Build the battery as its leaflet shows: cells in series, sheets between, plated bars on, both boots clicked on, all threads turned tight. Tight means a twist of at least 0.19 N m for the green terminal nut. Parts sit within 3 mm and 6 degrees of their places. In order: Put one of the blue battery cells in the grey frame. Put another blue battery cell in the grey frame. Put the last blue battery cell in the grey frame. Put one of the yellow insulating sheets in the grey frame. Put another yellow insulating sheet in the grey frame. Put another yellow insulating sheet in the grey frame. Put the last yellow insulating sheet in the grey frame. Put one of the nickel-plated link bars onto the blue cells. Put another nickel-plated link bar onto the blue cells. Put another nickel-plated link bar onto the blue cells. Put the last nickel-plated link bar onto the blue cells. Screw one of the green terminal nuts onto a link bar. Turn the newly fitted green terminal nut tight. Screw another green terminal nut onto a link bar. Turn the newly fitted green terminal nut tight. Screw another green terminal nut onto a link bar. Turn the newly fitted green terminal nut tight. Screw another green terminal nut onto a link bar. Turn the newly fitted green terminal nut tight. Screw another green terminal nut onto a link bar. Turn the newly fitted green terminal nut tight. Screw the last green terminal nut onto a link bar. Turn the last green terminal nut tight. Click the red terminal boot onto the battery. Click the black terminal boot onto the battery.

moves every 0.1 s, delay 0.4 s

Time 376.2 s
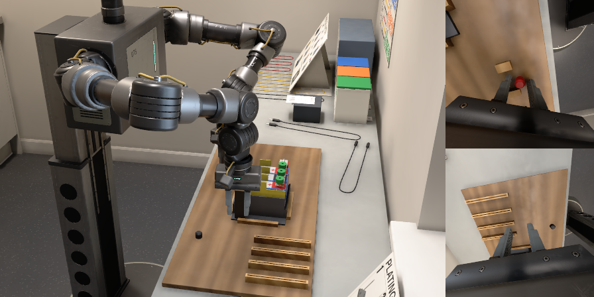C528 R512705551500600500401500511032e469614515 L503745679500600500423500564027e539645718

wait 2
L501496499
L504491497
L510483491
L517476484
L527467475
L535461468
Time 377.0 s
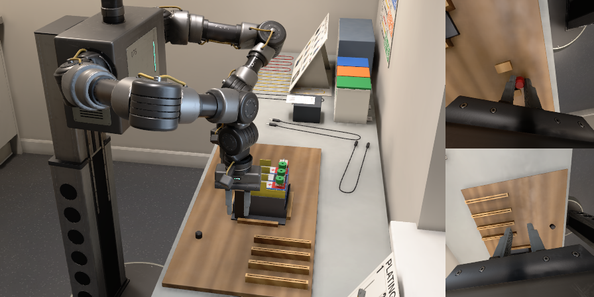C528 R511705551500600500401500511032e469614515 L503745679500600500423500564019e539645718

L542458462
L546458458
L549460455500501500500e496464476
L550464455
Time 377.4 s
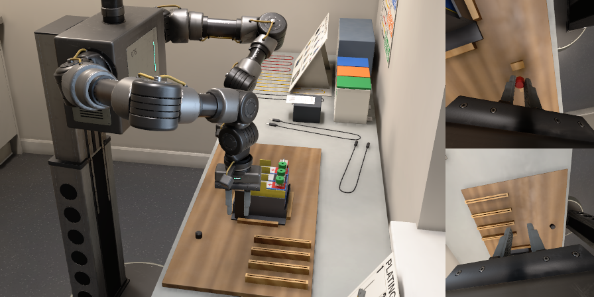C528 R511705552500600500401500511032e469614515 L510736674500600500423500564019e540636716

L547472457
L541481462
L533491470
L525498478
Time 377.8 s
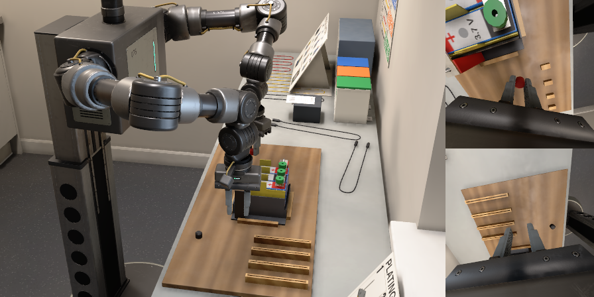C528 R511705551500600500401500511032e469614515 L527720658500600500423500564019e540621710

L515503487
L507504494
L502503499
hold
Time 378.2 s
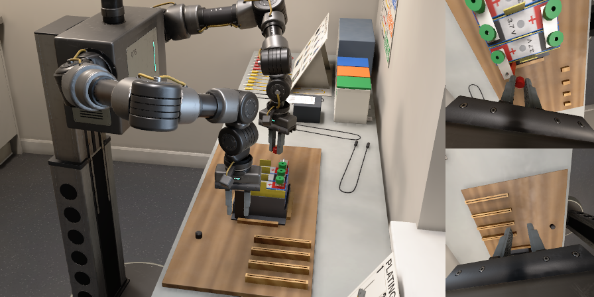C528 R511705551500600500401500511032e469614515 L544712643499600500424499564019e538616698

hold
L500500500
hold
hold
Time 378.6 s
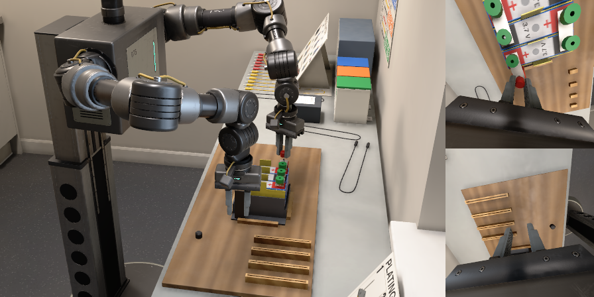C528 R512705551500600500401500511032e469614515 L548713640500600500424500564019e537617694

hold
L500501500
L501501500
L501503500
L501504500
L500505500
L500505500
L500505500
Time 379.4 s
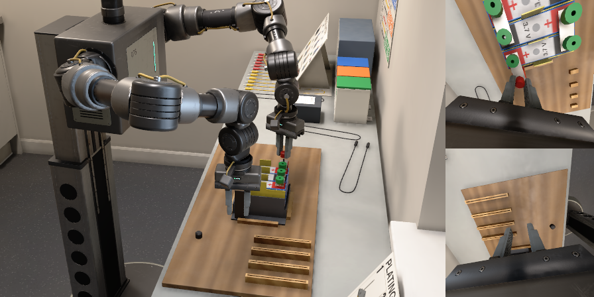C528 R511705551500600500401500511032e469614515 L548713640500600500424500564019e537617694

L500506500
L500506500
L499506500
L500504500
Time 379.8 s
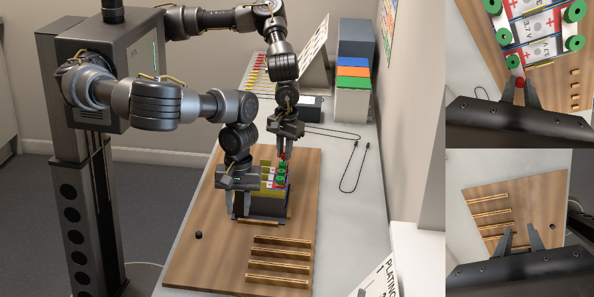C528 R512705551500600500401500511032e469614515 L548715640500600500424500564019e537618694

L500502500
hold
hold
L500503500
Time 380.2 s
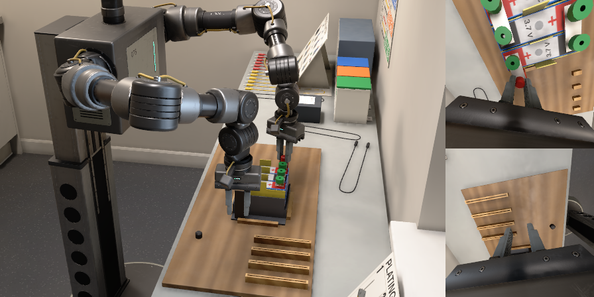C528 R512705551500600500401500511032e469614515 L548717640500600500423500564019e538620694

L500504500
L500506500
L500507500
L500507500
L500508500
hold
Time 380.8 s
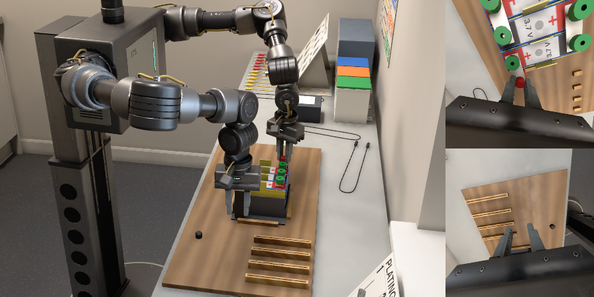C528 R511705551500600500401500511032e469614515 L548717640500600500423500564019e538620694

hold
L500505500
L500502500
L500500500
L499498500
hold
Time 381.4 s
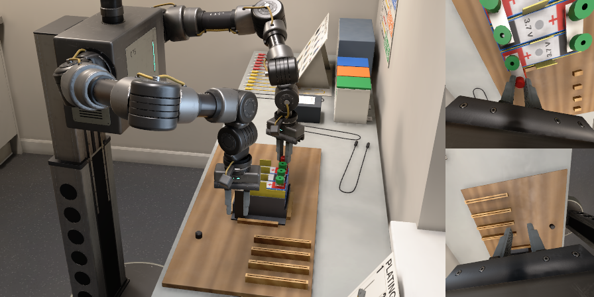C528 R511705552500600500401500511032e469614515 L548718640500600500423500564019e538620694

hold
hold
L499499500
hold
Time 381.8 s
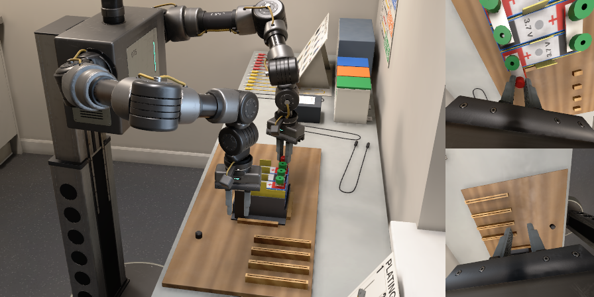C528 R512705551500600500401500511032e469614515 L548718640500600500424500564019e538620694

hold
hold
L499499500500500500511
hold
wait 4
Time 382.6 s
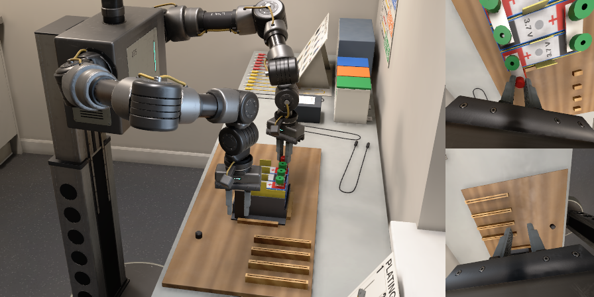C528 R512705551500600500401500511032e469614515 L548718640500600500424500564020e538620694

R496503504 L501495500
R491507510500501500500 L500487502
R482514519 L499476509500499500500
R474520528500502500500 L497470519500497500500
R466528537500502500500 L496468536500495500500
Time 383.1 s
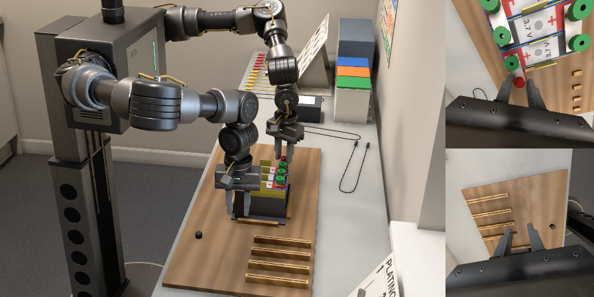C528 R512705551500600500401500511032e469614515 L548717640500600500424500564030e538620694

R462533543500502500500 L494473551500494500500
R460536544500502500500e522528515 L493483566500493501500
R462537542501502500500e525531521 L492493573500492501500
R468534535501502500500e522530520 L492503571500492501500
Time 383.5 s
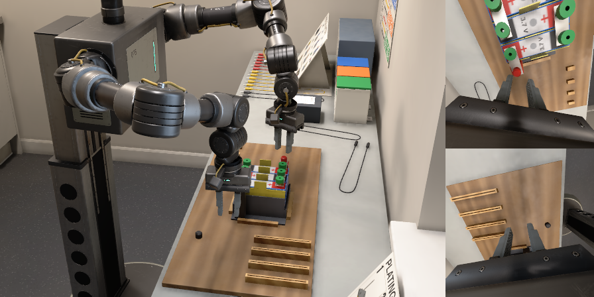C528 R504712559500600500401500513032e470617515 L547708644500600500422500563030e538615698

R476528527501502501503 L493507561501493500500
R484521516 L495509544501494500500
R492513507 L496507527
R497507502 L498505513500498501500
